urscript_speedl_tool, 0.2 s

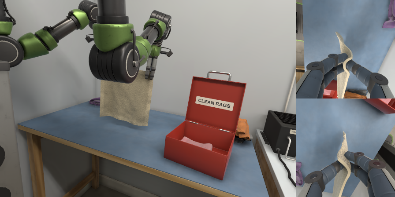R 13 107 829, -11 99 2, 1 3 -100, 0, tips 0 -5 146, 12 6 147, -12 6 148. L -204 69 891, 10 99 10, 28 -12 95, 0, tips 0 7 146, 12 -4 147, -12 -6 148. Base. Camera 397, 2 25 97, 100 -7 0

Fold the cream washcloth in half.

speedl(in_tool([0.041, 0.016, -0.003, 0.07, 0.29, 0.10]), a=5) # right
rq_move(255) # right
set_thumb([0.000, 0.000, 0.000]) # right
set_index([0.000, 0.000, 0.000]) # right
set_middle([0.000, 0.000, 0.000]) # right
speedl(in_tool([-0.024, -0.010, 0.064, 0.10, 0.04, -0.08]), a=5) # left
rq_move(255) # left
set_thumb([0.000, 0.000, 0.000]) # left
set_index([0.000, 0.000, 0.000]) # left
set_middle([0.000, 0.000, 0.000]) # left
set_base([0.000, 0.000, 0.00])
